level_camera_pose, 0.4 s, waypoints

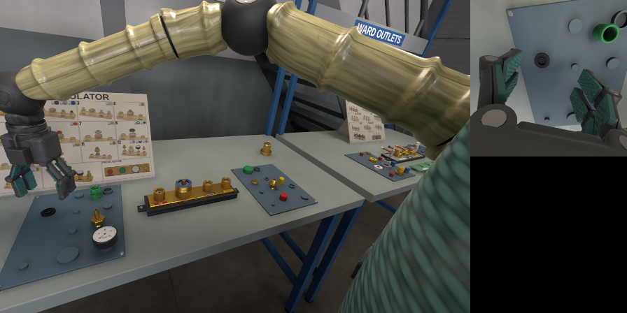R -418 370 433, 1 100 -1, 100 0 7, 80. Camera 1334, 6 45 89, 99 -14 0
R396593358501600499600500507080

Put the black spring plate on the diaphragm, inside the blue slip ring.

R392599358499600499600501507080
